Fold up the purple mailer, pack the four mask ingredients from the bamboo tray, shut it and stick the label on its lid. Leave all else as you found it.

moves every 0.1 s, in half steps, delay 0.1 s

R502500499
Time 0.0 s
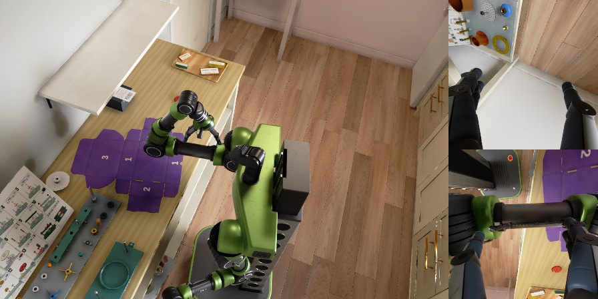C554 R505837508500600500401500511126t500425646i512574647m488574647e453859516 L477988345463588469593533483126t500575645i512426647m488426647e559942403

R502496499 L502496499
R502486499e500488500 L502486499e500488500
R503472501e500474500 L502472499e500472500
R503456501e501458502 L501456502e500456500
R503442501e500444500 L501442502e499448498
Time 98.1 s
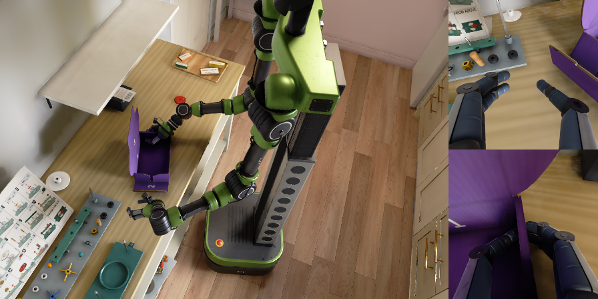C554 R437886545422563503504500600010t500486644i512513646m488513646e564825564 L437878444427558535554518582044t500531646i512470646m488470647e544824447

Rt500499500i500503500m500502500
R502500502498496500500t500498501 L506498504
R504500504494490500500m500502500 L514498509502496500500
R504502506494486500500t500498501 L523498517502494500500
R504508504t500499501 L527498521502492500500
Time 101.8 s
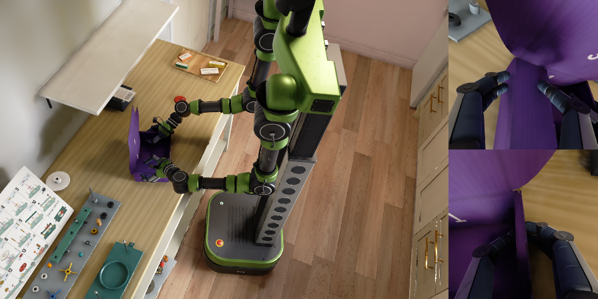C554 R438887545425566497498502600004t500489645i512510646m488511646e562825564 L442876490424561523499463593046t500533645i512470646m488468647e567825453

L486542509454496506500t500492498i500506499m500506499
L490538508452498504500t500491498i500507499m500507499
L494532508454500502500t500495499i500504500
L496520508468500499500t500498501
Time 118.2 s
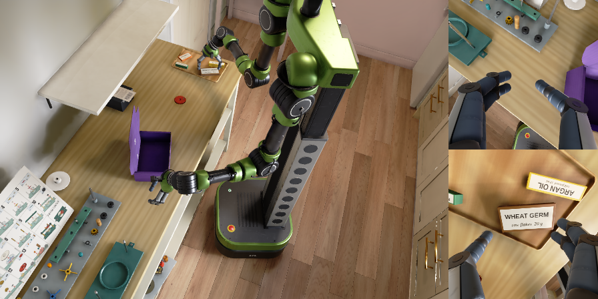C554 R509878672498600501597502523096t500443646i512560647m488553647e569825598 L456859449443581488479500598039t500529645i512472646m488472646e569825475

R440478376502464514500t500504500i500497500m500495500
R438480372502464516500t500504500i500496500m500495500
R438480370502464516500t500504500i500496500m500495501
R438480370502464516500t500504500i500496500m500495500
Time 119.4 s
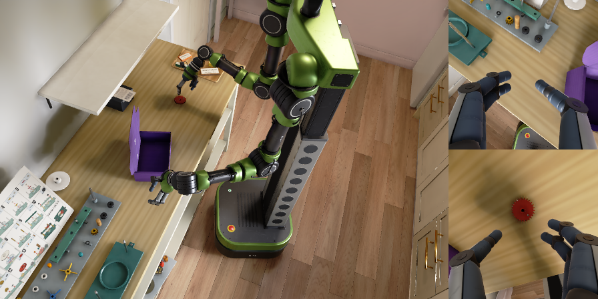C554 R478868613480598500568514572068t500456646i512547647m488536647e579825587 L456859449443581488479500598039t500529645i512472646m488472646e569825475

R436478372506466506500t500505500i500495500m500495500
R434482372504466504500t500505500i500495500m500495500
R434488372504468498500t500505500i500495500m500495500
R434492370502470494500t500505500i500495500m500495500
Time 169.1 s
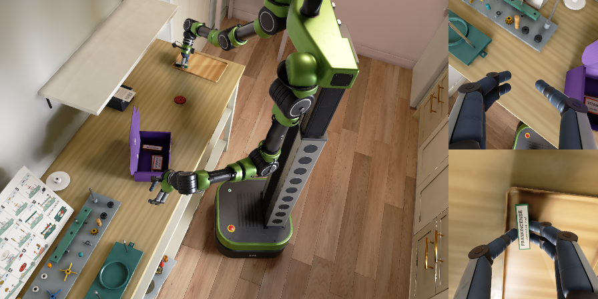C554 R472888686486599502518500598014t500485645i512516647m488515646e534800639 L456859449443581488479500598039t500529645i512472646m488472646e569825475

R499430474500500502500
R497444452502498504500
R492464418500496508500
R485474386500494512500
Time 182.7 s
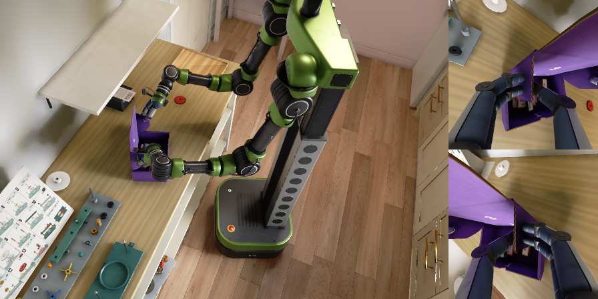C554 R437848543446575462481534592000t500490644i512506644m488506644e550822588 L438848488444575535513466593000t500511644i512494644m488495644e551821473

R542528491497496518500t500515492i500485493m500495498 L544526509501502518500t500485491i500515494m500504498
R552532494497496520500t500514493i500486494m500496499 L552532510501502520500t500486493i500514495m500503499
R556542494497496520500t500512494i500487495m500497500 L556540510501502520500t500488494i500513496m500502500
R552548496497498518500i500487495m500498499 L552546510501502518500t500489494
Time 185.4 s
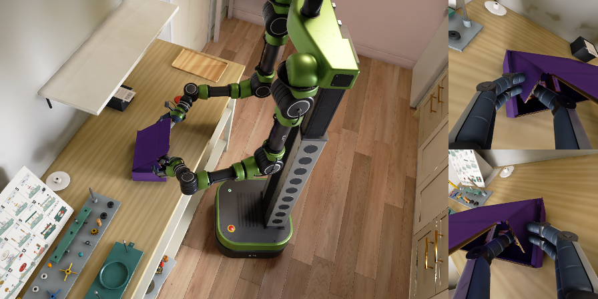C554 R453866543428557461473530592020t500481644i512517645m488518646e573825589 L455866489425557534520471593000t500511644i512495645m488492645e574825478

Ri500504501m500505501
R520484503508498506500t500498500i500498500m500498500
R556460506520494513500m500495500
R580444508531490521500i500498500m500496500
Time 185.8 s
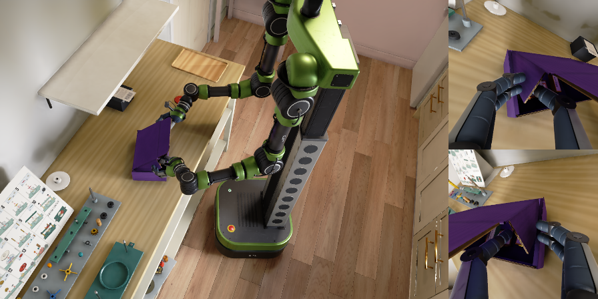C554 R453866543428557461473529592038t500474645i512528647m488530646e574825589 L455866489425557534520471593000t500511644i512496645m488492645e574825478

R582444508537490523500
R570456506541488525500
R558466504541488525500
R552472504541488527500
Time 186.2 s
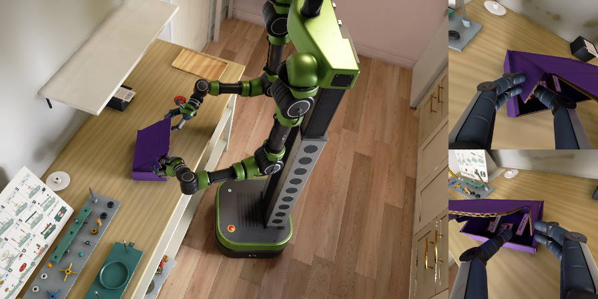C554 R466857545422555469465504594036t500473645i512526647m488527646e590824592 L455866489425557534521471593000t500511644i512496645m488492645e574825478

R552474502541490527500
R552474502541490527500
R552474500541490525500
R548474497541488525500
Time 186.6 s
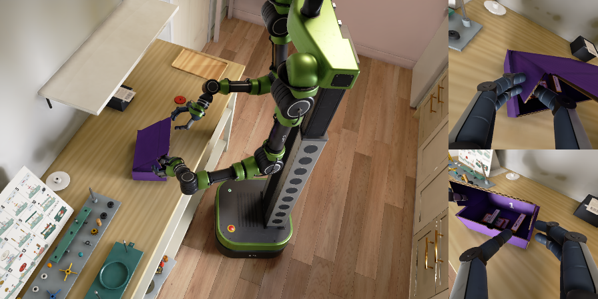C554 R474853545416549476461477589036t500473645i512526647m488526646e599822596 L455866489425557534521471593000t500511644i512496645m488492645e574825478

R542476493541488525500
R532478487541488527500
R525480483541490527500
R515482476541490527500
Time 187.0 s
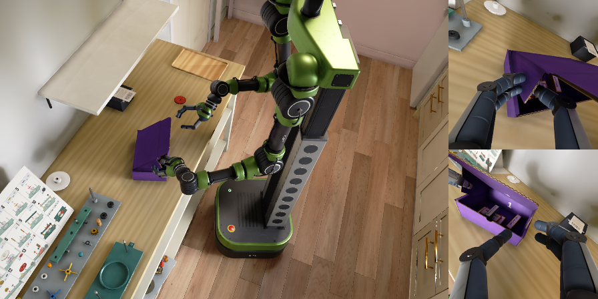C554 R480849544412543480460454580036t500473645i512526647m488526646e603820601 L455866489425557534521471593000t500511644i512496645m488492645e574825478

R509484472541490525500
R503484468541488525500
R499484464541488525500
R497486462541488525500
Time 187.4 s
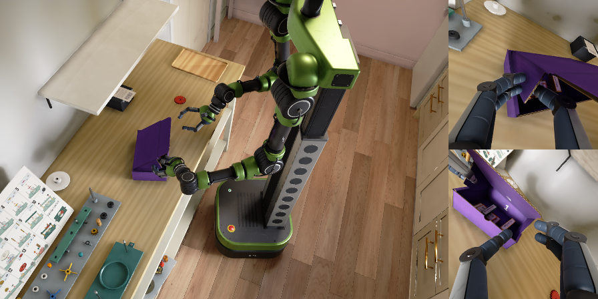C554 R482846539407532484465429562036t500473645i512526647m488526646e599820607 L455866489425557534521471593000t500511644i512496645m488492645e574825478

R495488460541490527500
R495488460541490527500
R495486460541490527500
R493486460541490525500
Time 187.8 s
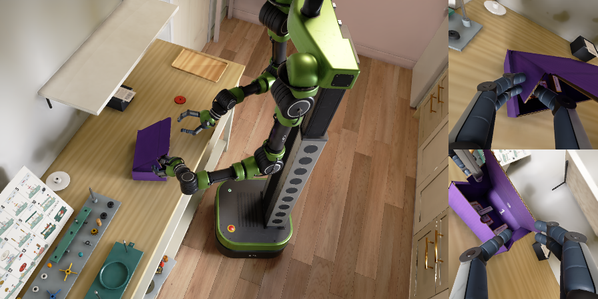C554 R481844534404523485472414544036t500473645i512526647m488526646e594821607 L455866489425557534521471593000t500511644i512496645m488492645e574825478

R493486460541488525500
R493488462541488525500
R491490466541488525500
R485492468537490523500
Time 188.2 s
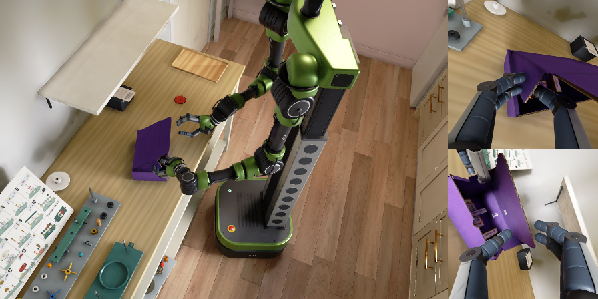C554 R479842527402513483484404521036t500473645i512526647m488526646e588823605 L455866489425557534521471593000t500511644i512496645m488492645e574825478

R477496471533492521500
R457502475524494515500
R431514482
R426516490
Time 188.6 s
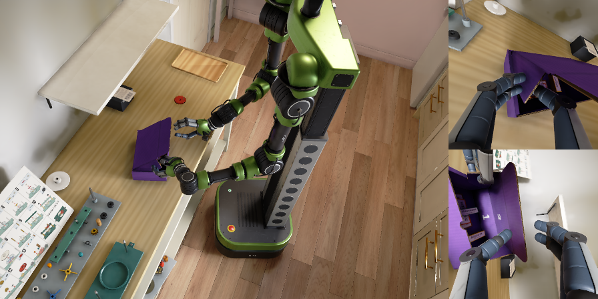C554 R476841522402505479495400501036t500473645i512526647m488526646e583824601 L455866489425557534521471593000t500511644i512496645m488492645e574825478

R446512496
R476506499500500500500
hold
hold
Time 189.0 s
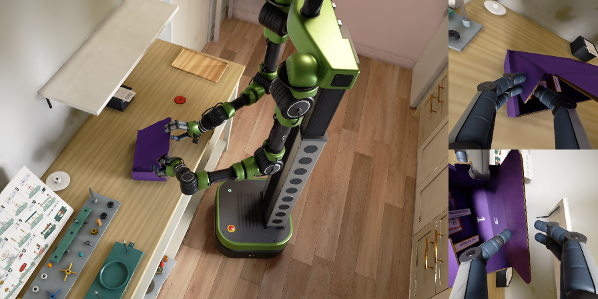C554 R466843520402504479496400499036t500473645i512526647m488526646e579825595 L455866489425557534521471593000t500511644i512496645m488492645e574825478

hold
Rt500504500i500495500m500496500 Lt500495498i500505498m500501500
Lt500501500i500501500m500501500
Rt500504500i500495500m500496500 Lt500502500i500498500m500498500
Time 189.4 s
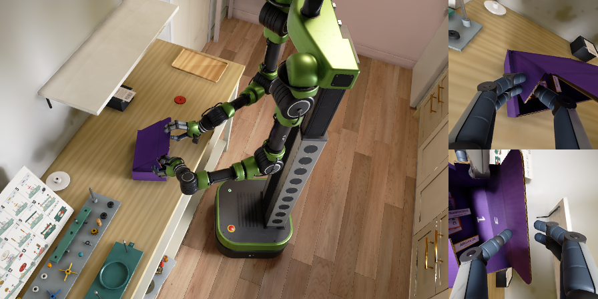C554 R466844521402504479496400499031t500475645i512523647m488524646e579825595 L455866489425557534521471593001t500512644i512496645m488492646e574825478

Rt500504500i500495500m500496500 Lt500503500i500497500m500497500
Rt500504500i500495500m500496500 Lt500503500i500496500m500495500
Rt500504500i500495500m500496500 Lt500508501i500487501m500490501
Rt500504500i500501500m500496500 Lt500517501i500478501m500482501
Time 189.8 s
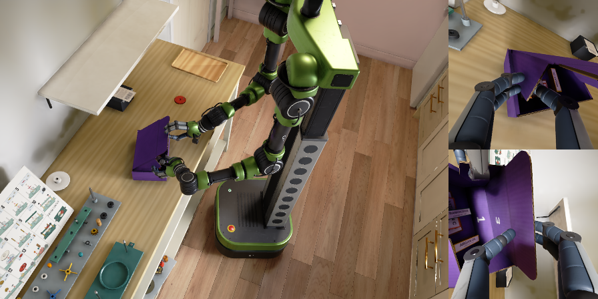C554 R466844521402504479496400499024t500479645i512520647m488520646e579825595 L455866489426557534521471593007t500515644i512493645m488489646e574825478

Rt500504500m500496500 Lt500524501i500472502m500475501
Rt500504500m500496500 Lt500528501i500470501m500472500
Rt500504500m500496500 Lt500521500i500477500m500477500
Rt500504500m500495500 Lt500511500i500485500
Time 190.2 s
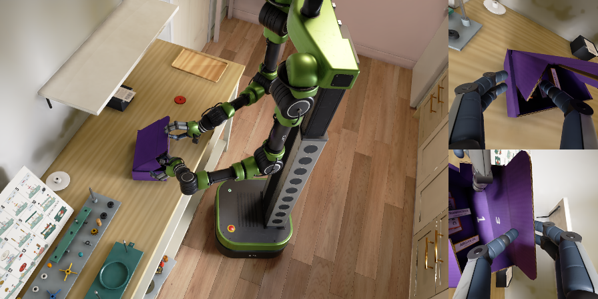C554 R466844521402504479496400499018t500484645i512521647m488517647e579825595 L455866489426557534521471593062t500542646i512463647m488462647e574825478

Rt500504500m500501500
Rt500504501i500499500m500501500 Lt500501500
Rt500504501
Rt500505500
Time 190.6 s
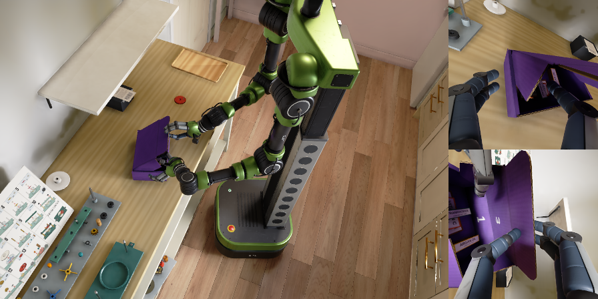C554 R466844521402504479496400499012t500489646i512520647m488517647e579825595 L455866489426557534521471593079t500549646i512452647m488452647e574825478

Rt500506500
Rt500508496i500493498m500493498
Rt500503500i500496500m500496500
Rt500501500i500499500m500499500
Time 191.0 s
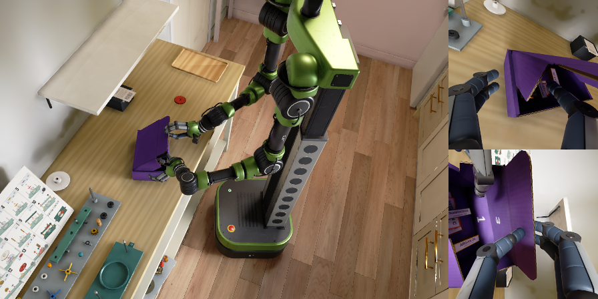C554 R466844521402504479496400499004t500495644i512519646m488515647e579825595 L455866489426557534521471593079t500549646i512452647m488452647e574825478

Rt500511495i500491497m500491497
Rt500522486i500482492m500482491
Rt500527481i500476489m500476488
L518486499502502496500
Ri500477490m500477489 L546464495504506492500
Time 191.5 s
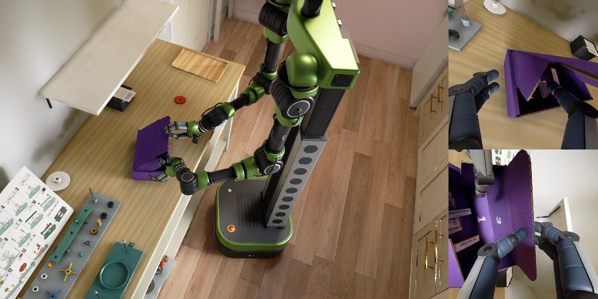C554 R466844521402504479496400499000t500498643i512516646m488513646e579825595 L455866489426557534521471593079t500549646i512452647m488452647e574825478

L564450486504508486500
Rt500524484 L561452474505508482500
L543466453503506478500
L524480427503504472500
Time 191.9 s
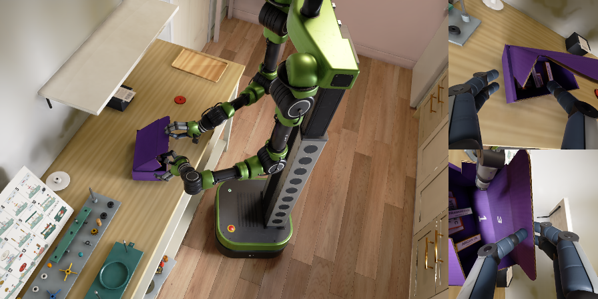C554 R466844521402504479496400499000t500499643i512516645m488513646e579825595 L464859486432562539522467592079t500549646i512452647m488452647e578825479

L507488414501504468500
L492490418499504468500
L472486439495502474500
L449480464491500480500
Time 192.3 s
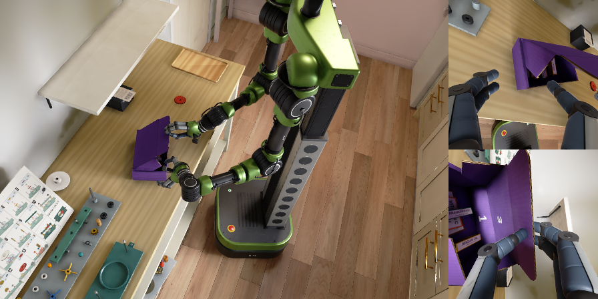C554 R466844521402504479496400499000t500499643i512516645m488513646e579825595 L465858475442571541519463591079t500549646i512452647m488452647e571825476

L422472486484500484500
L398464499480500485500
L390464511478500485500
L397472521480498487500
